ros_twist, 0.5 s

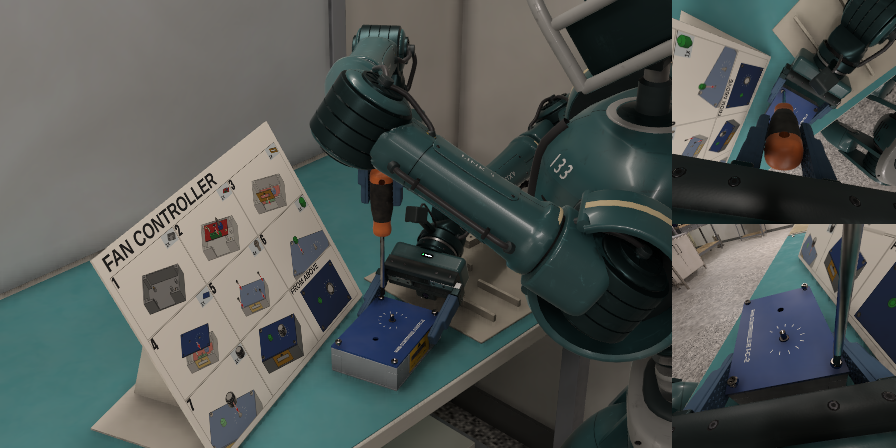R 333 -33 880, 22 89 -39, 97 -24 0, 100. L 368 -72 1061, -1 1 -100, -100 -6 1, 33. Base. Camera 42 1240 1783, 25 -83 -49, -96 -28 -2

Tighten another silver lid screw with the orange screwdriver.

right_twist: {linear: {x: 0.000, y: 0.000, z: 0.000}, angular: {x: 0.00, y: 0.00, z: 0.00}}
right_gripper: {position: 0.090}
left_twist: {linear: {x: 0.001, y: 0.001, z: -0.001}, angular: {x: 0.01, y: -0.02, z: 2.24}}
left_gripper: {position: 0.000}
cmd_vel: {linear: {x: 0.000, y: 0.000}, angular: {z: 0.000}}
